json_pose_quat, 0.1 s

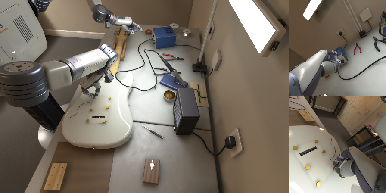R 407 -14 96, 0 0 -100, -79 -61 0, 2, tips 15 37 124, 24 54 125, 6 55 125, -10 43 56, -22 42 51. L 430 464 138, 32 20 -93, -79 -48 -37, 0, tips 33 -78 94, 29 -110 121, 5 -40 64, -10 -37 59, -22 -37 54. Base. Camera 791 -405 716, -19 58 -79, 95 31 0
{"right": {"position": [0.407, -0.014, 0.096], "rotation": [0.000, -0.897, 0.442, -0.001], "gripper": 0.002, "thumb": [0.015, 0.037, 0.124], "index": [0.024, 0.054, 0.125], "middle": [0.006, 0.055, 0.125], "ring": [-0.010, 0.043, 0.056], "little": [-0.022, 0.042, 0.051]}, "left": {"position": [0.430, 0.464, 0.138], "rotation": [0.166, -0.856, 0.480, -0.093], "gripper": 0.000, "thumb": [0.033, -0.078, 0.094], "index": [0.029, -0.110, 0.121], "middle": [0.005, -0.040, 0.064], "ring": [-0.010, -0.037, 0.059], "little": [-0.022, -0.037, 0.054]}, "base": [0.000, 0.000, 0.000]}

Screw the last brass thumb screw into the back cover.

{"right": {"position": [0.405, -0.013, 0.090], "gripper": 0.000, "thumb": [0.015, 0.047, 0.121], "index": [0.023, 0.049, 0.123], "middle": [0.006, 0.050, 0.123], "ring": [-0.011, 0.042, 0.056], "little": [-0.021, 0.042, 0.051]}, "left": {"position": [0.429, 0.464, 0.138], "thumb": [0.033, -0.078, 0.095], "index": [0.029, -0.111, 0.121]}}
